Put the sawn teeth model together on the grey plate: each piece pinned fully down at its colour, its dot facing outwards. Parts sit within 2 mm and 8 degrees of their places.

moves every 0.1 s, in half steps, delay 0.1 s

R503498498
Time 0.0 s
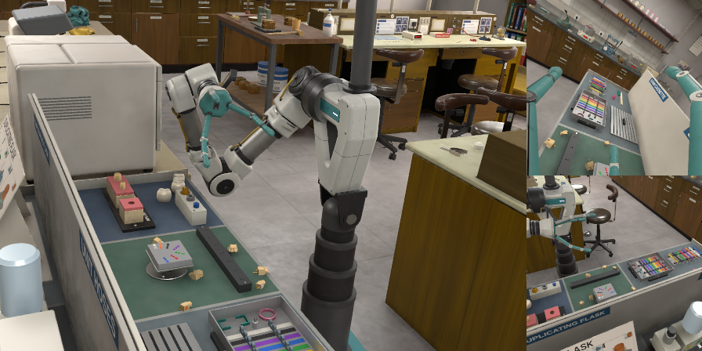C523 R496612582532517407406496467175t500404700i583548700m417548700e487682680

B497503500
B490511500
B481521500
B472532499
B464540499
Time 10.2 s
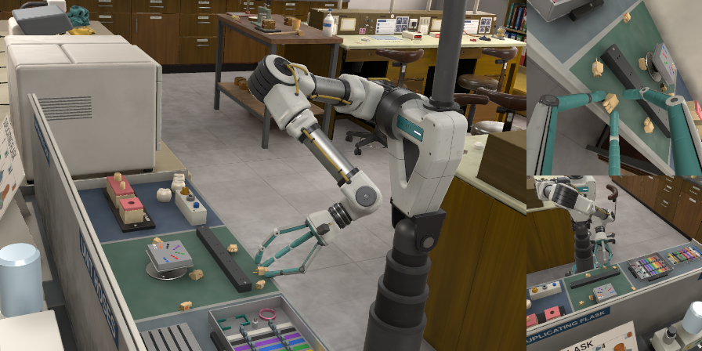C523 R521689565422560483452460579031t500479699i519511700m481512700e518586609

Rt500508500i492496500m507495500
Rt500511501i489494500m510494500
Rt500499500i499499499m501498499
Rt500501498i497498497m506494496
Rt500505496i494496496m510490494
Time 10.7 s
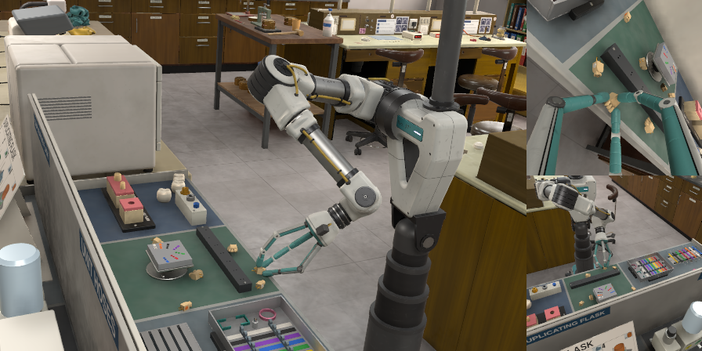C523 R520690566422561483452460578019t500484700i512507699m485511700e518586609

Rt500504498i496498498m505495497
R502500499t500503500i500500501m502496500
hold
R502500499
Rt500503499m503495498
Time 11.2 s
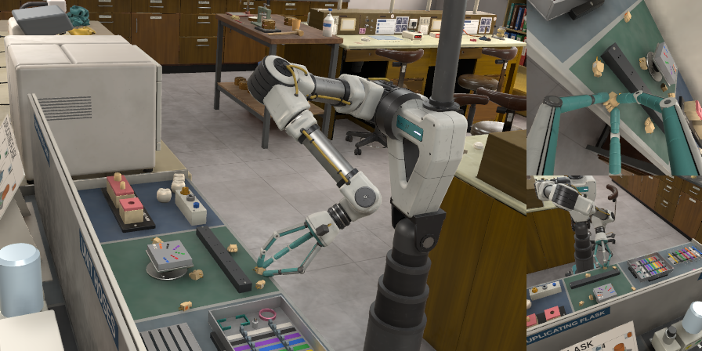C523 R520690566422561483452460578017t500484699i509505698m486510699e518586609

Rt500504499i499499499m504494498
Rt500505498i497498498m505493497
Rt500505498i496498498m507492497
Rt500506498i495498498m508491497
Rt500505499i496499499m506492497
Rt500506499i495498499m507491497
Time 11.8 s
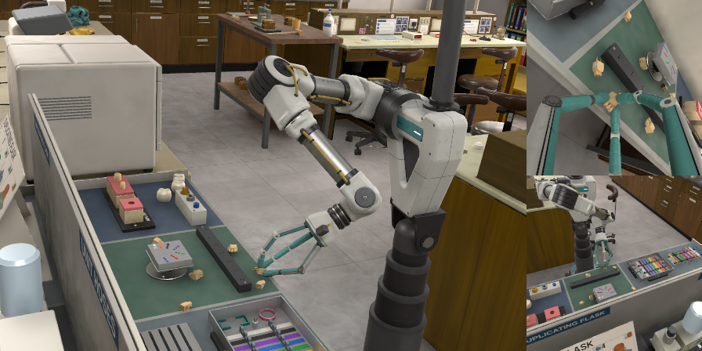C523 R520690566422561483452460578015t500485698i509505697m487510699e518586609

R502494499t500507498i494497498m508490496
R502486499
R501470502496504500500t500506498i496498498m507491497
R498450504490508499500t500504499i499500499m505492498
R491442512479516496500
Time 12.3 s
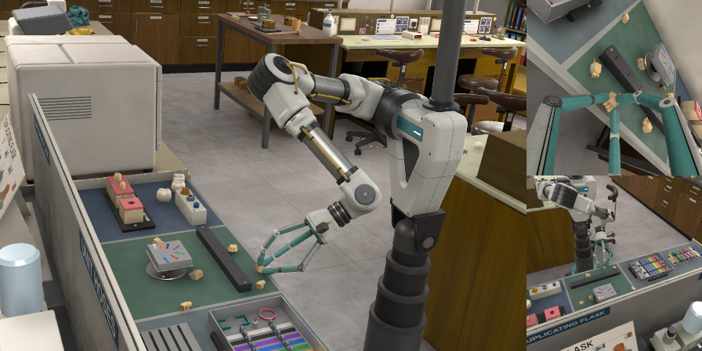C523 R520688566422561483453461579015t500484698i508505697m486509699e518585610

R481448523463526492500
R471464533445538486500m506493497
R461478544426550481500t500503499i501500501m505495498
R454490553414560476500t500502499i503501501m503496498
R450496557405566473500i502501501
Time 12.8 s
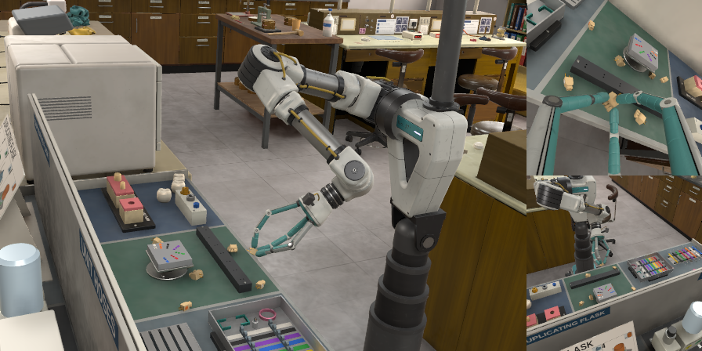C523 R515680571423561481471494596016t500484699i509505697m485508699e512583623

R449498558402568472500t500503499i499500500m504495498
R447498559401570470500t500505499i497499499m506494498e460568672
R448498561402572468500t500506499i496498499m507494498e477570677
R448496561402572465500i496497498m508493497e492570686
R449498558402572465500t500507498i496497498m510492496e504574688
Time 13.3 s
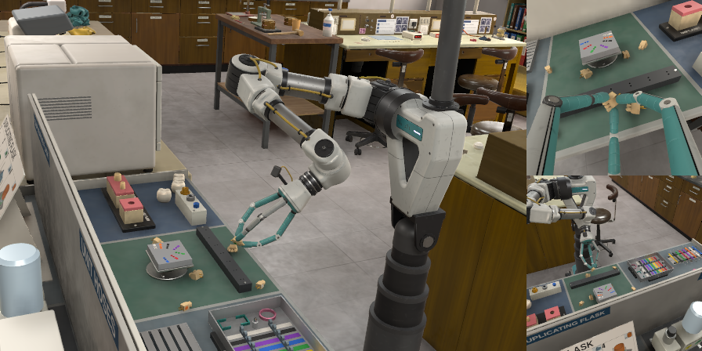C523 R504680583426563475522557579016t500484699i508505697m485509699e502596655

R447498559404572464500i495497498e521574689
R447498559406572463500e537570685
R448496561405572461500m511492496e554562677
R447496559407572460500e564554667
R447496559408572459500e572544653
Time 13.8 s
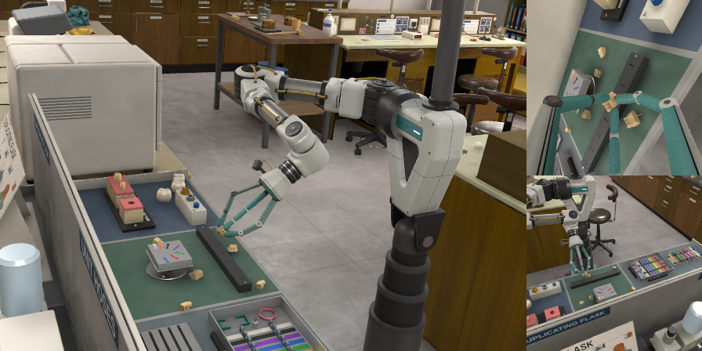C523 R494680594429564469564576509015t500485698i508505697m485509699e505610691

R451496555416566459500t500505498i496498498m509492496e575536630
R459496548428558464500t500504499i497499499m508493497e567524609
R469498537443544471500t500503499i498500499m506494497e556512583
R478498525460532480500e541508557
R488500514474520487500t500504499
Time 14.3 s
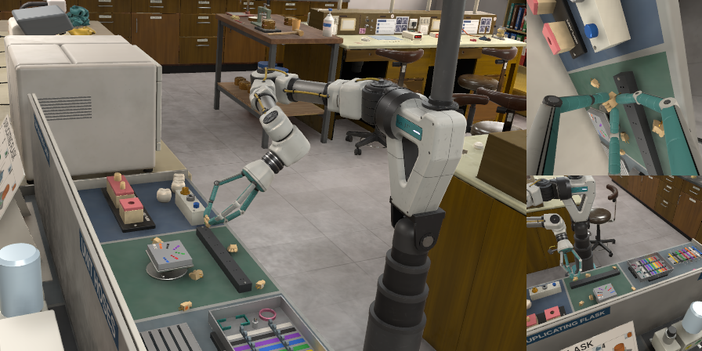C523 R485680604432564464571546447015t500484698i508505697m486509699e518617715

R496504505
R498506501
R502506499
hold
hold
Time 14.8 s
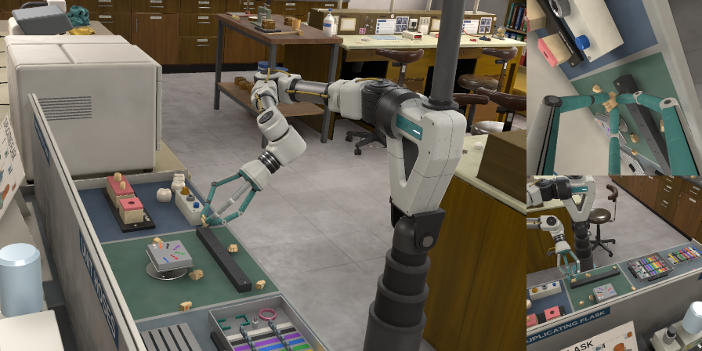C523 R483681606432564463569538439015t500484698i508505697m486509699e521618719

R503498498
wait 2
Re510516508
Re516536511
Re523554515
Re526560517
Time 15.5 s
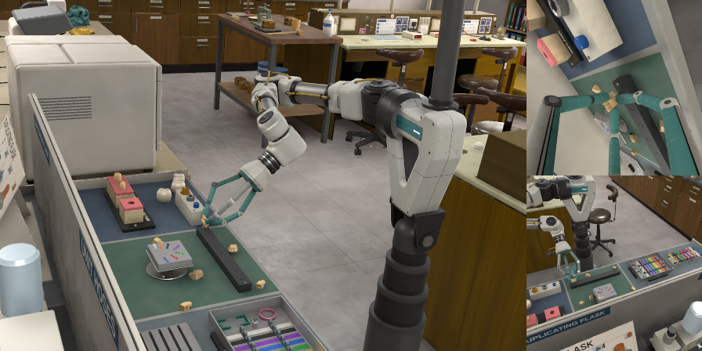C523 R483681605432564463569538439015t500484698i508505697m486509699e521620719

R502498499500500500500e528562516
Re529562513
Re528562509
Re529562506
Re532562507
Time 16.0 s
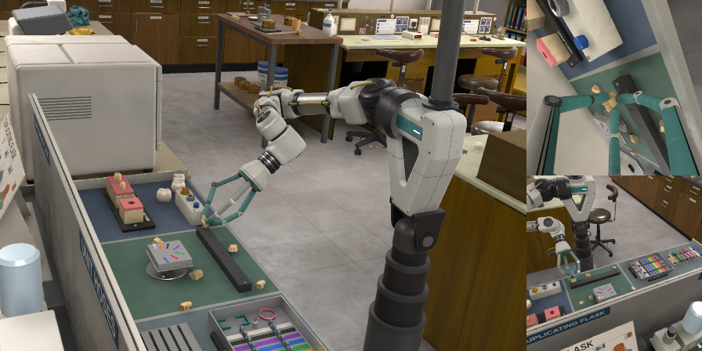C523 R483681605433564463569538439015t500484698i508505697m486509699e526633721

Re534564506
Re534566503
Re537568499
Re539572495
Re543574493
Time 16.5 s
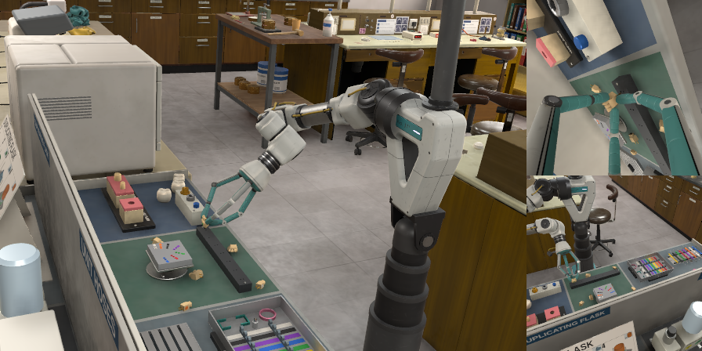C523 R483681605433564463570538439015t500484698i508505697m486509699e531646720

Re544576488
Re546578484
Re551580479
Re554584473
Re559584465
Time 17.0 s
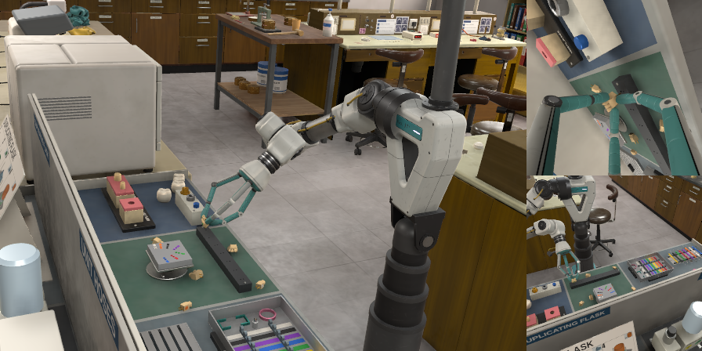C523 R483681605433564463570538439015t500484698i508505697m486509699e539662716

Re562586459
Re564586451
Re567586444
Re569582436
Re571580428
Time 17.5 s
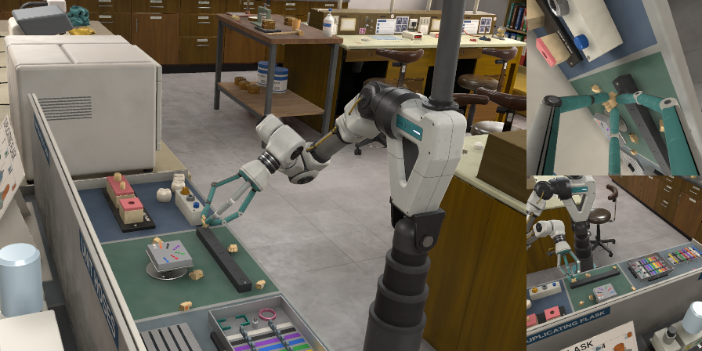C523 R483681605433564463570538439015t500484698i508505697m486509699e550679707

Re571576421
Re572570413
Re573564408
Re572558402
R503500501498500504500e569542429
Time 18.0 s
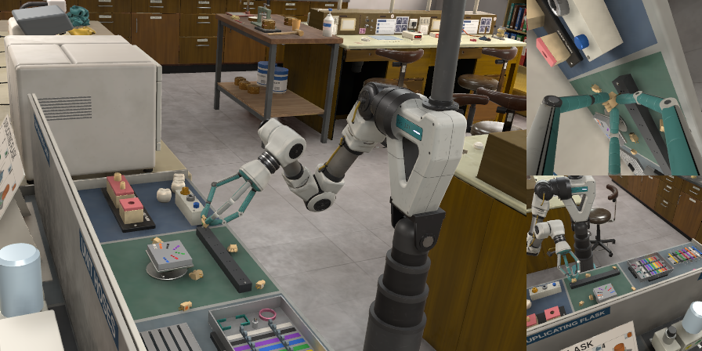C523 R483681605433564463570538439015t500484698i508505697m486509699e564694691

R504500502495498508500e564526471
R503504505489494516500
R506506506481488523500
R507506508480486526500i498498499
R506504506481488523500
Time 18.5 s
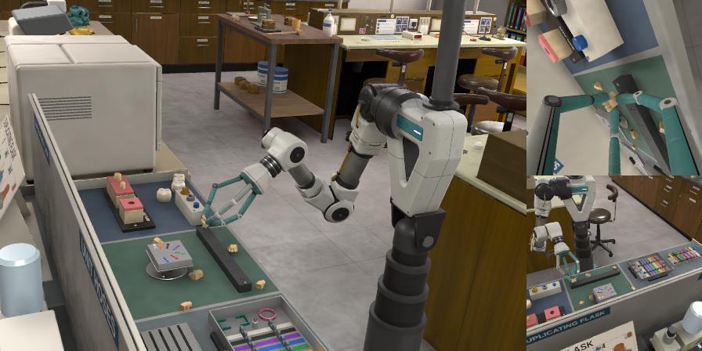C523 R483682606430556456569539439015t500484698i508505697m486509699e579700685

hold
R503500501492496510500
hold
hold
hold
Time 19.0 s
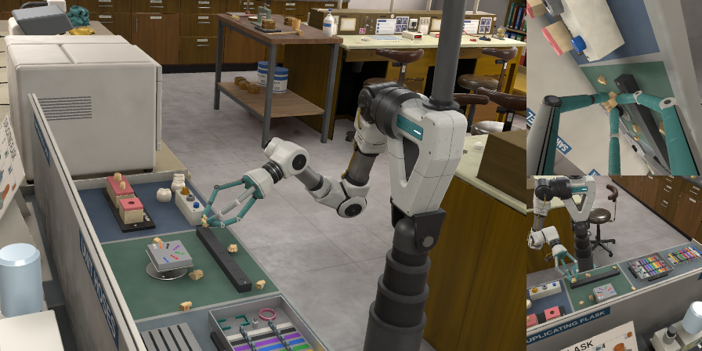C523 R484682606427546449568541440015t500484698i508505697m486509699e590699694

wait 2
R501500497
hold
R501502497
hold
R501502497502500499500
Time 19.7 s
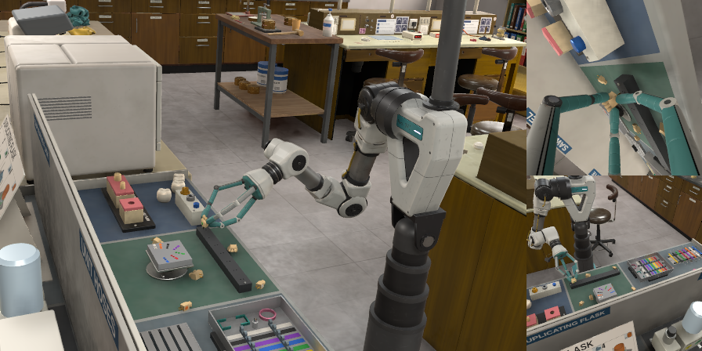C523 R483682606427546449568541439015t500484698i508505697m486509699e590699694

R503504498
R503506498
R503506498
R502506499
hold
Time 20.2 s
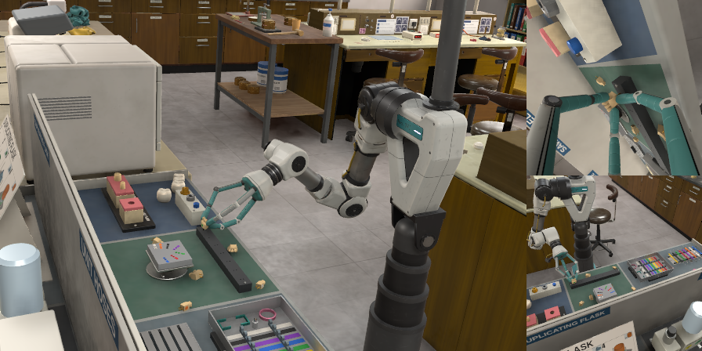C523 R483683606427547449568541440015t500484698i508505697m486509699e591699694

hold
hold
hold
R501496497502500496500
R501496497507500489500
R500494496515498477500
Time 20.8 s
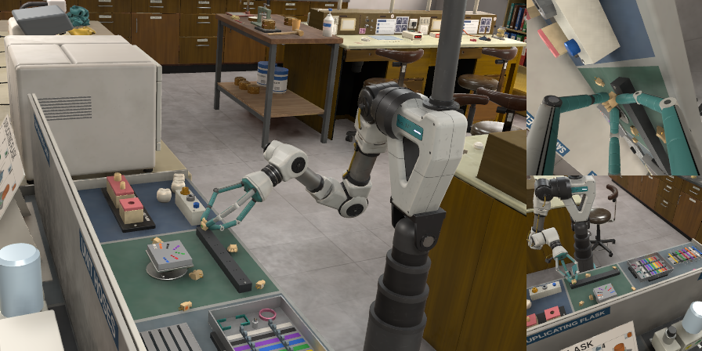C523 R483684606427547449568541440015t500484698i508505697m486509699e591699694

R500492496522498466500
R498492497529498459500e345476466
R499490498530498457500e328456481
R499490498527498463500t500506499i498499500m507493497e351448495
R501492502520498472500t500505499m506494498e388452503
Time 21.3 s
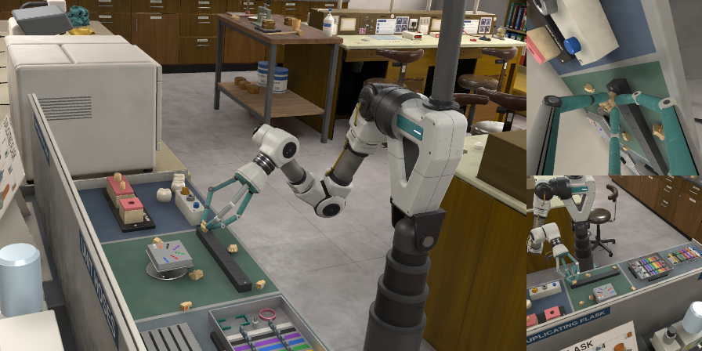C523 R483685605440567457577534446014t500484699i506503696m486509699e568697688

R501494502516498479500t500502499i500501500m503498499e422460506
R502496499513500483500t500499500i502501500m501501500e436464505
R498494497516500479500t500498500i503501500m500501500e423454499
R496492493520500472500t500497500i503501500m497502500e403440490
R493488492527500463500t500496500i504502500m496502500e379416483
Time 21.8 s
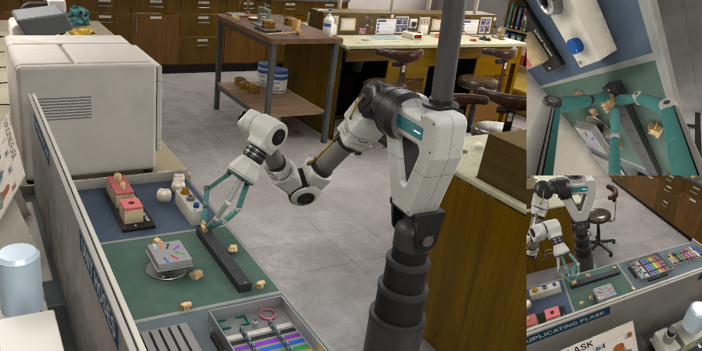C523 R484685606453581465582527450015t500483699i507504696m486509699e549688688

R491484489532498456500i505503501e360380495
R492484491534500455500e362360507
R492486495531500458500t500499500e384360513
R496490500524502470500i501501500e420392510
R498490501516500479500t500501501i504503503m501499501e450424506
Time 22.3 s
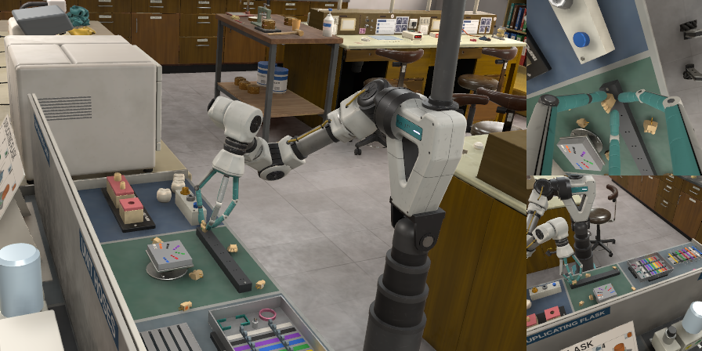C523 R484684605477596483588513455024t500479699i512507697m482511699e524666686

R500484500509492488500t500501500i501501501m502498499e467442510
R499476498506482494500t500505499i495497499m508495498e472442516
R498470497508462498500t500500501i500500501m500499500e469424526
R497470495510442501500t500503499i497498499m504498499e467406531
R496476493513418502500t500507498i494496498m508495498e467390534
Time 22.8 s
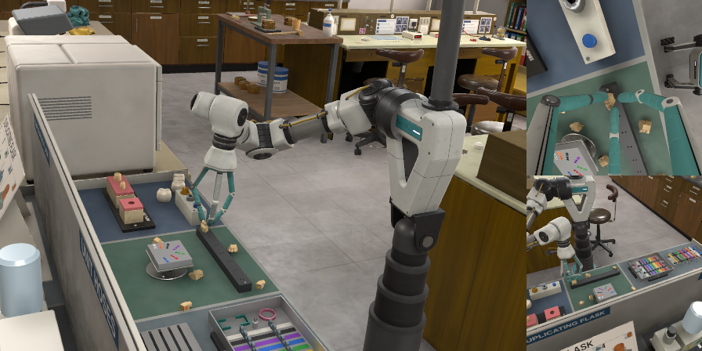C523 R484681606487599491592508463018t500482699i511506698m487507698e515651688

R496486493514400501500t500499500i504502501m498501501e469380534
R495492496516386500500t500497502m495503502e476398521
R494496497516378500500e483430507
R492498495515374498500
R491498493514372496500
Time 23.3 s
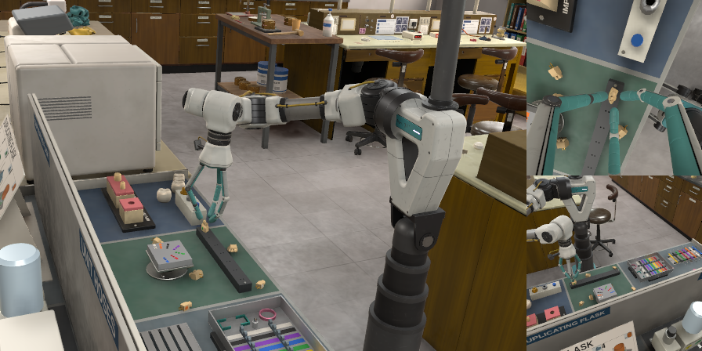C523 R482678605492600494595509529024t500481700i516509700m485509699e509631692

R493498492511374496500
R493496492510376494500e489472486
R494496494509390495500e489464490
R497496495507406496500e491468493
R497498495502432496500
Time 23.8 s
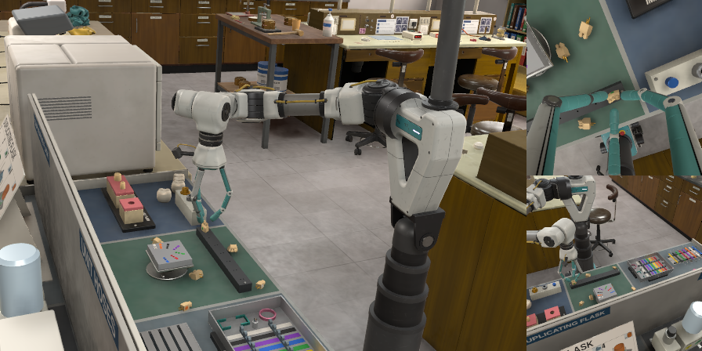C523 R481678605499600499541502591025t500481700i516509700m484509699e506625689

R499498498501452497500
hold
hold
R503498498
hold
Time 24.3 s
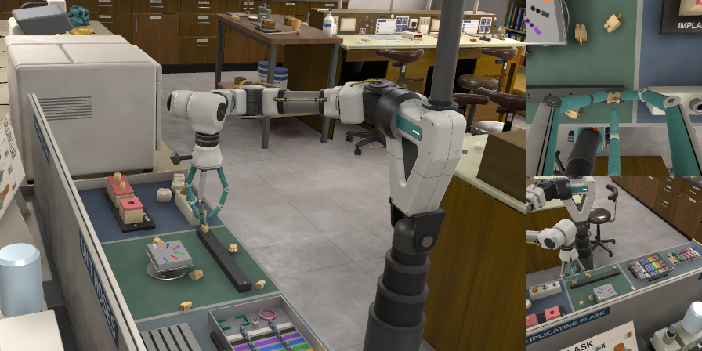C523 R480678604501600500508500600025t500481700i516509700m484509699e506622688

hold
R503500498
R503504498
R503512498501498502500
R503520498
R503524498
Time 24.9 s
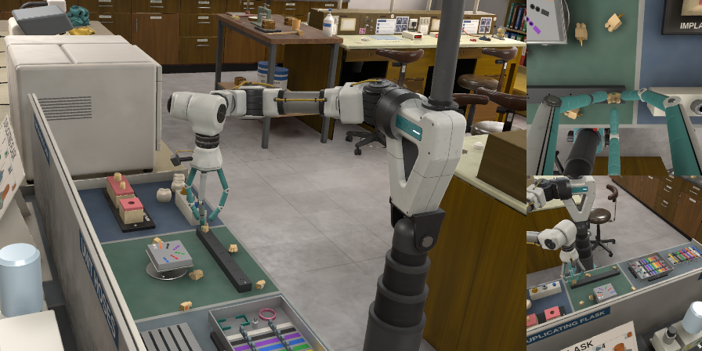C523 R480680604500600500508500600025t500481700i516509700m484509699e506623688

R503526498
R502522499
R502514499
R502506499
hold
